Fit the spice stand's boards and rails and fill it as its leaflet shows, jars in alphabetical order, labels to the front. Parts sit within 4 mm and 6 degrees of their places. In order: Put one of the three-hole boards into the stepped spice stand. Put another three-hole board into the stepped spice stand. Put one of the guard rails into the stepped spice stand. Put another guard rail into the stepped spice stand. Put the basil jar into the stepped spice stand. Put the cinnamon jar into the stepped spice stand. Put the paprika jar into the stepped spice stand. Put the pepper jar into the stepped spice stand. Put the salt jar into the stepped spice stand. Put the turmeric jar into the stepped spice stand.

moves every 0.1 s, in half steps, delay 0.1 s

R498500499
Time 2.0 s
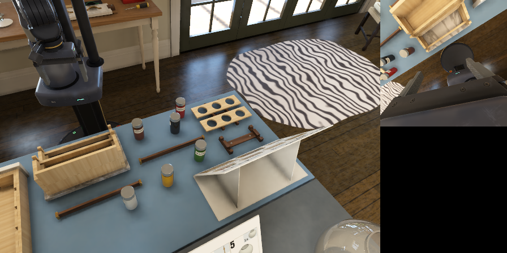C549 R401633409499600500402499480110e356552477

B501504500
B502514500
B504527500
B507540500
R504500502 B508550500
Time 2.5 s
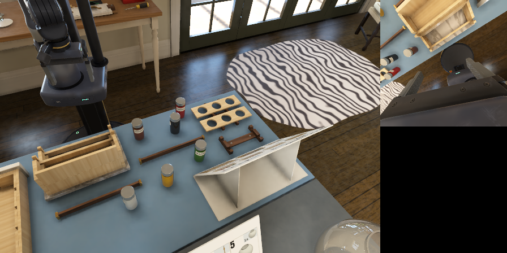C549 R412633409499600500402500480110e367552478

B509556501
B510560501
B510559500
B509554500
B507546500
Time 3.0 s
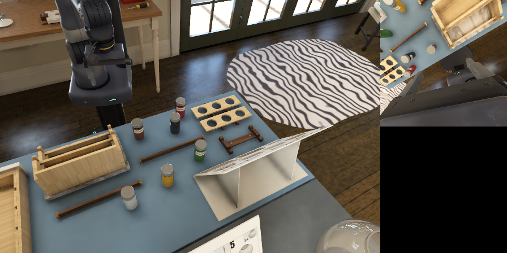C549 R444633411499600500402499480110e398552479

B506537500
B504525500
hold
hold
hold
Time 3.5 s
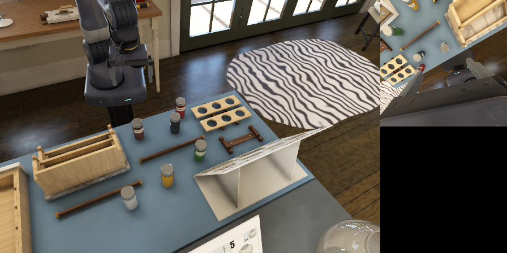C549 R455633411499600500402499480110e410552480

hold
hold
hold
hold
R507506505500500500460
R519512512500500500460
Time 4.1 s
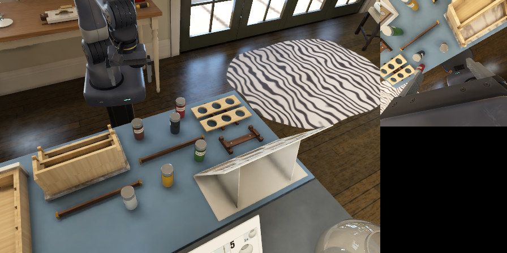C549 R455633411499600500402499480110e410552479

R540524523500498500460
R558536532500496500460
R573548543500494500463
R584552549501494498500
R589554552501494498500
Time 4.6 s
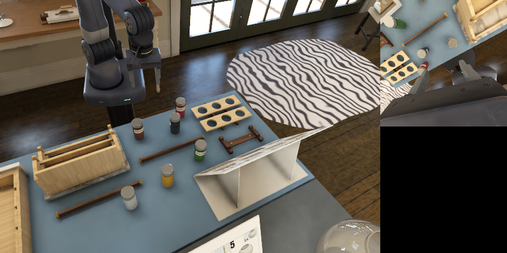C549 R473644421499600500403499476063e416553475

R590556550501492498500
R592558551501492498500
R589556552501492498500
R591556552501490498500
R592556551501490498500
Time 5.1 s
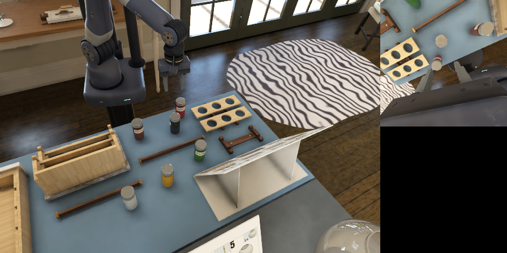C549 R496658434498600500405498470053e434557469

R592556551501492498500
R591556552502492496500
R589554552502490496500
R590554550499490497500
R592556551499492497500
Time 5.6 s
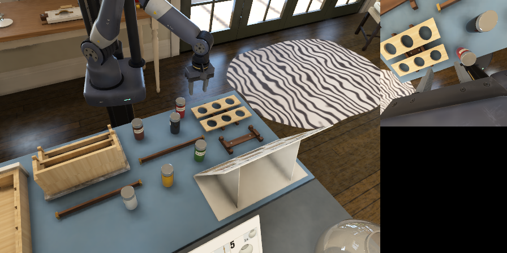C549 R522674448499600500408499461053e457568469

R588554549501494498500
R581548544501494498500
R569540537501496498500
R551532529501498498500
R537522521501498498500
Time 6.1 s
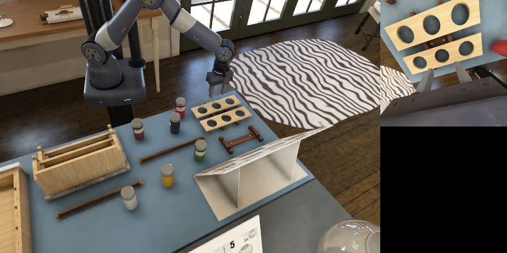C549 R544688460499600500410499457053e475583472

R523512512
R512506507
hold
R500500500
hold
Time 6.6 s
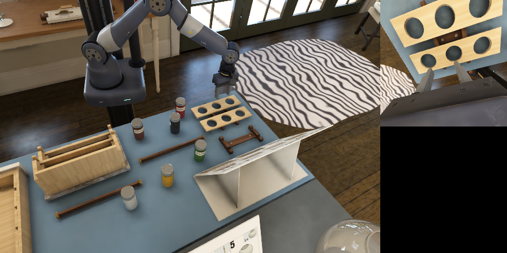C549 R548691462500600500410500456053e477586473

hold
hold
hold
R496498498
R496496498
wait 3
R503510493
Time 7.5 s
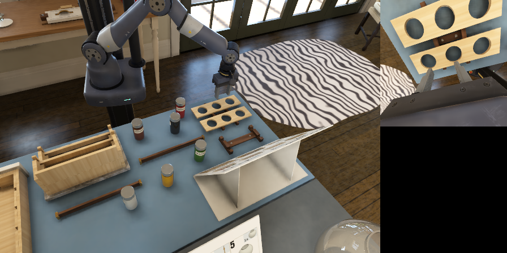C549 R548691462500600500410500456053e477585473

R509522484
R511540483
R509552489
R503544493
R499530497
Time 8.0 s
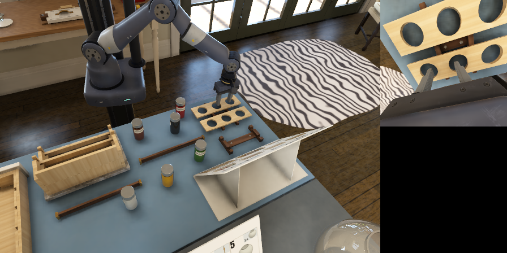C549 R551702459500600500410500456053e482593471

hold
R497502501
hold
R498498499500498500460
R498498499500500500460
R498500499500500500460
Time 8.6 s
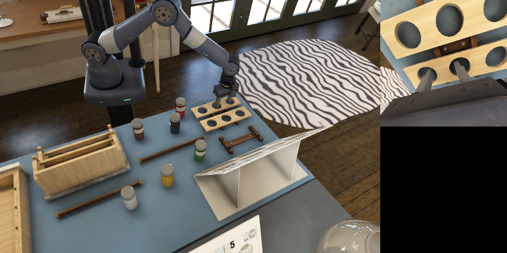C549 R551703459500600500410500455048e483593471

R497500501500500500460
R497498501500500500465
hold
hold
hold
R498484499
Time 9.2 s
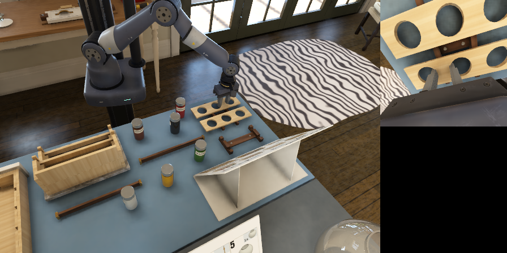C549 R550703459500600500410500456030e483594471

R498468499
R494440498
R491414496
R478392491
R464388483
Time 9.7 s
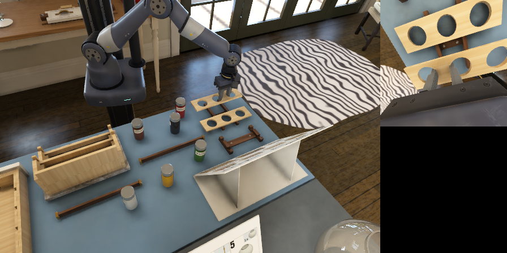C549 R548685458500600500410500456030e475584471

R444392473
R428408466
R410426457499500502500
R399446450
R392466447
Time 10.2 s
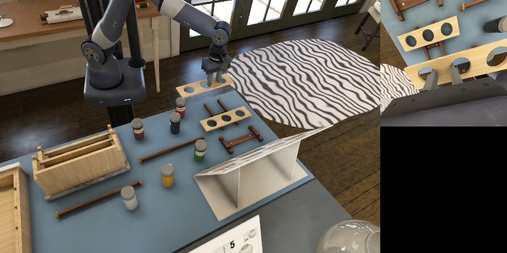C549 R525661446500600500410500456030e454566470

R389482444
R385492442
R387496443
R385496442
R384498441
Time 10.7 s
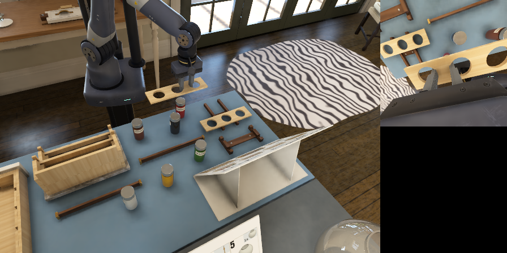C549 R497659432500600500410500456030e433557469

R387498443498500504500
R387498443
R385496442
R385496442497500501500
R387498443
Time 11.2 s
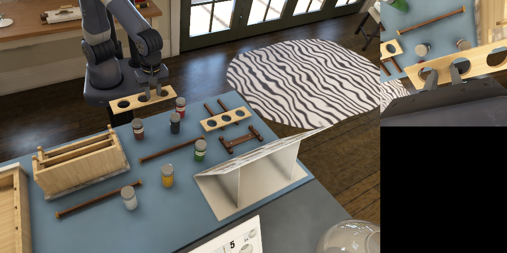C549 R466658417499600500410499456030e418554471

R386498440
R384496440
R384498440498498504500
R386502440
R386510440
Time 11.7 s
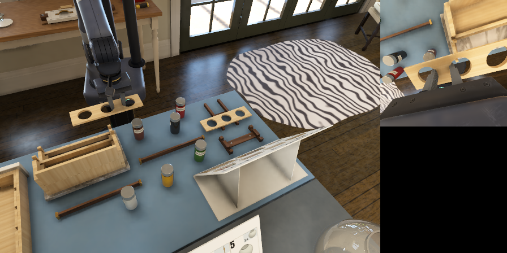C549 R431658400499600500411499455030e412553470

R392528443
R400550448
R422576459
R441592469
R465590481
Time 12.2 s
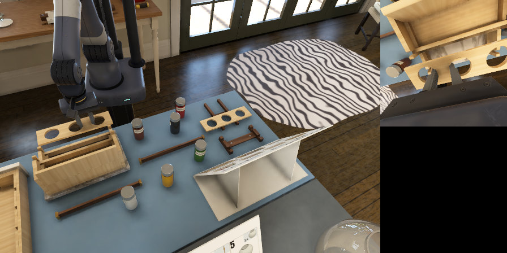C549 R411674390499600500411499455030e409557452

R482576491
R493554495497500501500
R496532498
R499514502
hold
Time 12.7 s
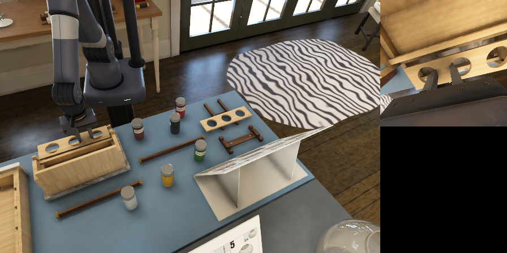C549 R408687388498600499411498455030e409562442

hold
hold
hold
hold
R500500500
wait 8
R499500502
R502506501
R503510499
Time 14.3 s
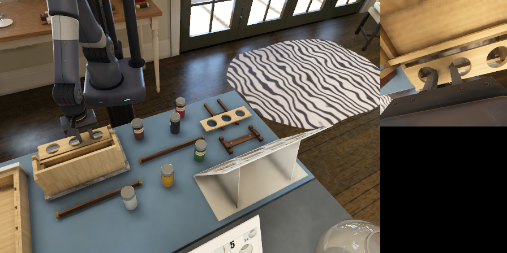C549 R409688388498600499411498455030e409562442

R503510499502502501500
R503508499
R503508499
R502508501
R502508501
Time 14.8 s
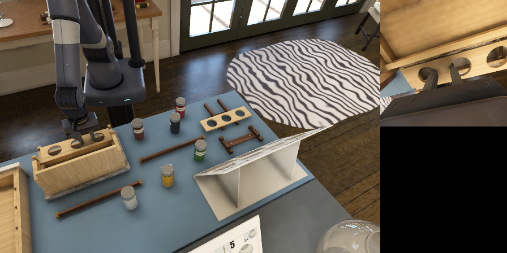C549 R410690388498600500410498456030e409563439

R502508501501500498500
R501508498
R501510498
R500510500
R500510500501498498500
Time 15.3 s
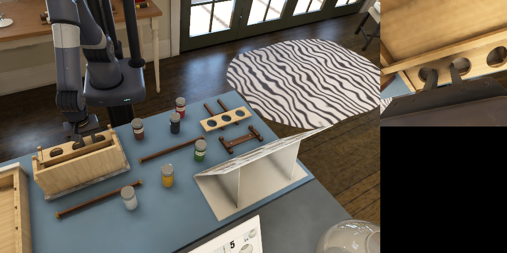C549 R410693387499600500410499456030e410565436

R500510500
R499508497
R500508500
R499510502
R499510502
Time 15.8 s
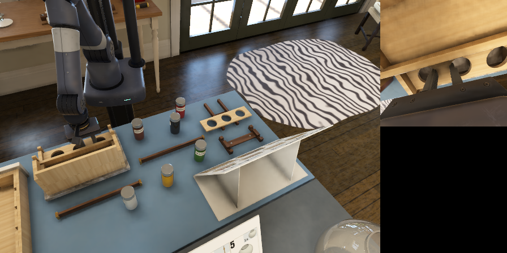C549 R410696387499600501411500455030e409566434

R500510500
R500510500
R499508502
hold
R499498502
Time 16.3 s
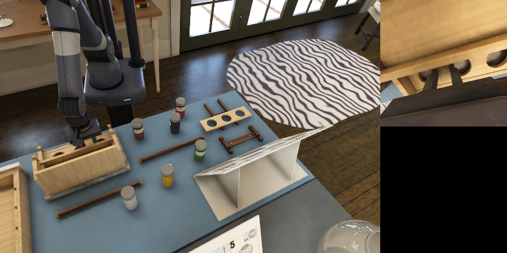C549 R410698387500600501411500455030e409567432

hold
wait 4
R497500501500500500516
hold
hold
hold
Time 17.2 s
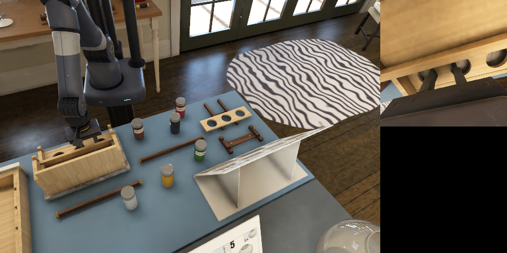C549 R410698387500600501411500455046e409567432

hold
hold
R500492500
R500480500
R501458503500500500508
R505430504
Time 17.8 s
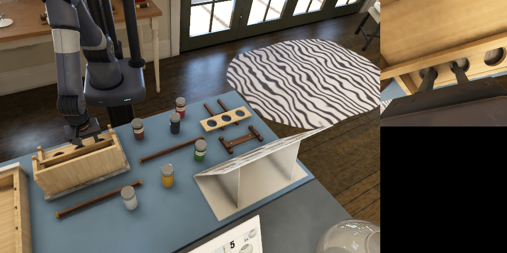C549 R410691387499600501411500455053e409565436

R515406506
R533394514
R555396525
R577412534
R594432539
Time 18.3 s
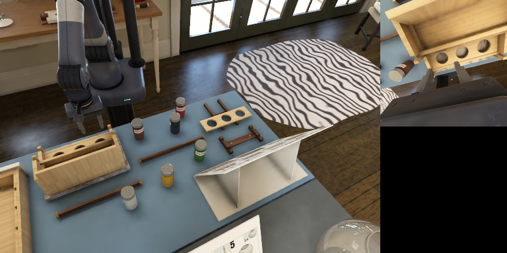C549 R422667392499600500411499455054e412556458

R606454541501500498500
R612472544
R615486545
R617498546
R617508546
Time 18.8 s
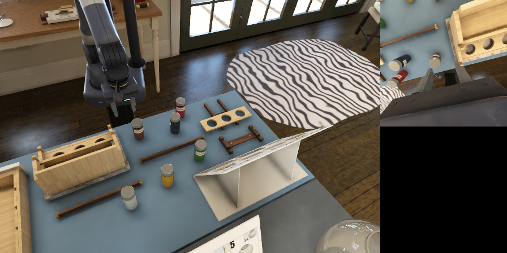C549 R454659403499600500411499455054e418555465

R617514546
R617520546
R617524546
R615528545
R617532546501502498500
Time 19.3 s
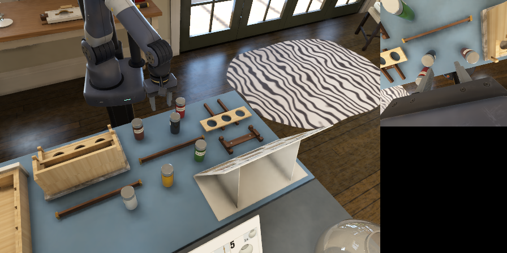C549 R486665415499600500411499455054e433558461

R616534543
R614536544
R612538544
R612540544
R614542544
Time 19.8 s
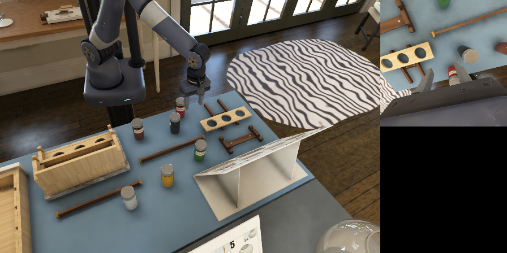C549 R521675428499600500410499456054e454569459

R614544544
R612546544
R608546542
R599542538
R580536533
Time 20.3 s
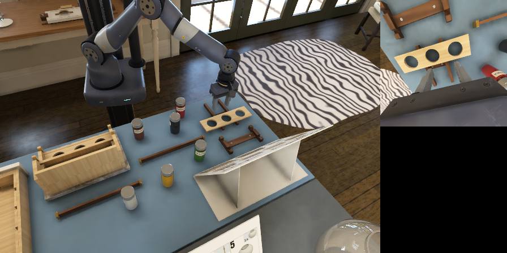C549 R547686438499600500410499456054e476587461

R561528525
R541520517
R524512510
R511506505
R504500502501500498500
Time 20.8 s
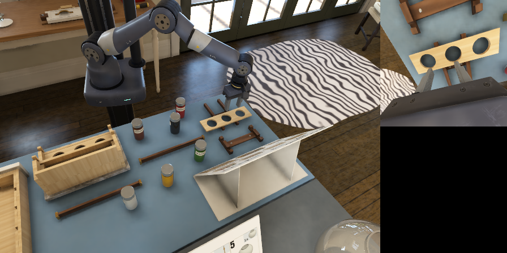C549 R558691442499600500410499456054e483597463

R499500502
hold
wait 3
R496498498
hold
hold
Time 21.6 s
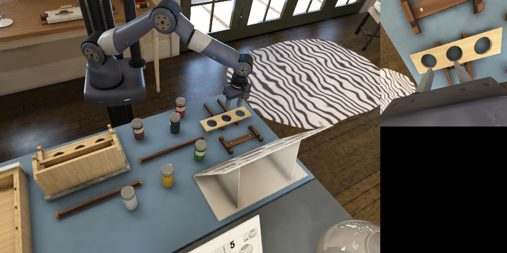C549 R558691442500600500410500456054e483597463

R497498501
hold
R498500499
R503508493
R508520486
R509538484
R507552488
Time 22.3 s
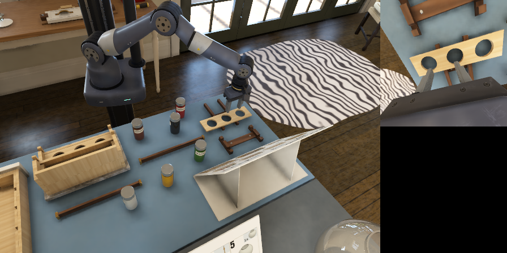C549 R559694440500600500410500456054e485601461

R505546493
R501530498
R497514501
hold
hold
